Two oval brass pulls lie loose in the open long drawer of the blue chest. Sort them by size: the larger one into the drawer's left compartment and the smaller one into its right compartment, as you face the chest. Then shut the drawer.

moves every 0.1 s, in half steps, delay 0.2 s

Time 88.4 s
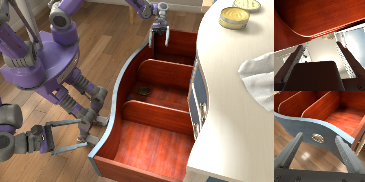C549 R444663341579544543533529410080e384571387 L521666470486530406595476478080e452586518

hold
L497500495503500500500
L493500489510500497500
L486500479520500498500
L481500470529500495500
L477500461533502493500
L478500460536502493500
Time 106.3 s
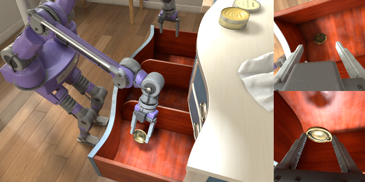C549 R496691343478593469583501444062e425592402 L538663492510597520589500455080e435571503

R511594460
R509584469
R505562481
R502542491
R500526497
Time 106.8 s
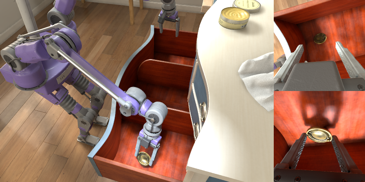C549 R499715332478593469583501444062e433610394 L538663492510597520589500455080e435571503

R500516500500500500513
R500508500
hold
hold
hold
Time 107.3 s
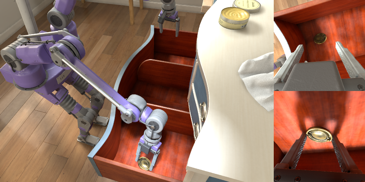C549 R499720332479593469583501444074e433613394 L538663492510597520589500455080e435571502

hold
R500486500 L485496496497502495460
R499468502 L466490491492502491460
R493440502 L438486482488502483460
R488420503500500500503 L419490477483502476500
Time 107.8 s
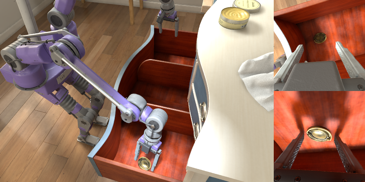C549 R499717332479593469583501445075e433611394 L535662491514597518589496454080e430568504

R483408505500500500503 L405498472480504474460
R482402506 L402504469478504473460
R483400505 L402510466479504471463
R483400505 L402516466479504471500
R483400505 L404522463480504474500
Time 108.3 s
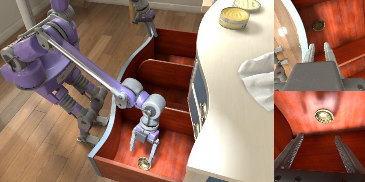C549 R495693333479593469583501445078e425594398 L511662484537593500583467455008e400557511

R483402505 L408528458481504475500
R486408504 L414536450483504476500
R486418504 L424544445485504480500
R490438503 L440552440488502486500
R494460501 L459556439490502490500
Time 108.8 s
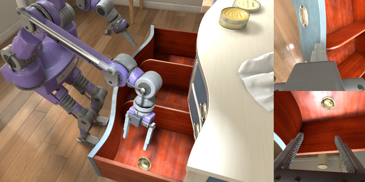C549 R491668334479593469583501444078e417582402 L487670472558580485571442460000e385556519

R498482499 L477548449
R498494499 L490534464498502499500
L496518482
hold
hold
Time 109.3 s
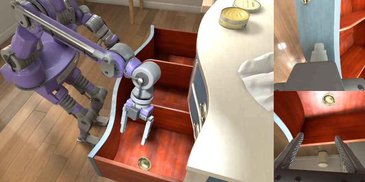C549 R490662334479593469583501445078e415580403 L481680460562576481567436461000e401557511

hold
L507500498
L517500495
L523500493
L526500493
